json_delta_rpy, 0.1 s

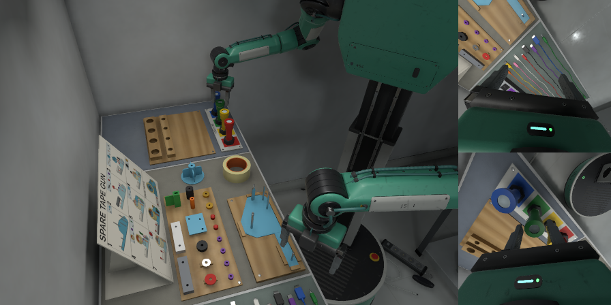R 71 -632 118, 0 -1 -100, -27 96 -1, 52. L 651 31 253, 0 0 -100, 0 100 0, 110. Base. Camera 1105 118 929, -62 -42 -66, -57 82 1

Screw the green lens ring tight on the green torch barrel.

{"right": {"position": {"x": 0.0, "y": 0.1, "z": 0.0}, "rotation": {"roll": -0.3, "pitch": 0.0, "yaw": -4.8}, "grip": 0.34}}
